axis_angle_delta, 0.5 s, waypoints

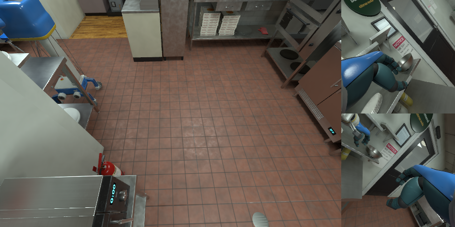R 718 -4 401, 27 33 -91, 58 69 42, 60, tips 15 9 124, 21 84 126, 4 84 125. L 657 355 353, 32 38 -87, -56 -66 -50, 34, tips 15 -22 124, 21 -71 125, 4 -71 126. Base. Camera -1295 1628 838, -5 -56 -83, -100 9 -1

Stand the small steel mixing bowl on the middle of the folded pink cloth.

right position: -0.1 -0.1 0.1; gripper: 6.0; thumb: 0.0 0.0 0.0; index: 0.0 0.0 0.0; middle: 0.0 0.0 0.0
left position: 2.3 3.8 0.0; rotation: 0.96 0.27 -0.05 0.4; gripper: 2.8; thumb: 0.0 -0.2 0.0; index: 0.0 0.2 0.0; middle: 0.0 0.2 0.0
base: 0.0 0.0 0.0
